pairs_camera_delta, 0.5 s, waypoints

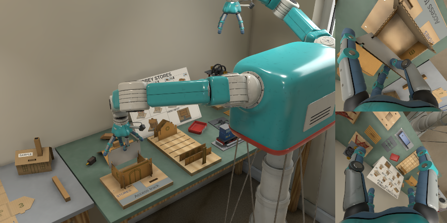R 297 -391 1548, 3 88 47, -79 30 -53, 126, tips 0 -73 123, 72 0 123, 0 72 123, -72 0 123. L -186 155 1398, 3 88 47, 58 37 -73, 0, tips 0 5 123, 89 0 115, 0 -6 123, -87 0 116. Base. Camera 931, -2 -88 -47

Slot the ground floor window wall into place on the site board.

R: position x=+0 y=+0 z=+0 | L: position x=+1 y=+30 z=+17 rotation rx=-0.2 ry=+0.2 rz=+0.2 thumb thumb_x=+0 thumb_y=-9 thumb_z=-5 index index_x=-5 index_y=+0 index_z=+3 middle middle_x=+0 middle_y=+12 middle_z=-7 ring ring_x=+5 ring_y=+0 ring_z=+3 | base forward=+0 left=+0 turn_left=+0.0
